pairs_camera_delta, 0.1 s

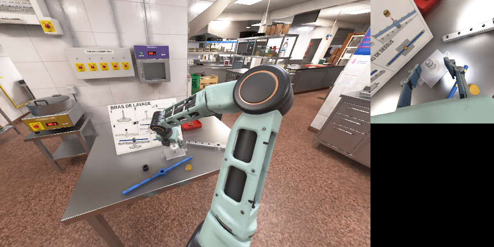R -67 125 730, 12 47 88, 98 9 -18, 72. Base. Camera 552, 0 -86 -51

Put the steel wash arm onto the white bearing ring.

position x=+3 y=-31 z=-18 rotation rx=+0.0 ry=+0.9 rz=+0.5
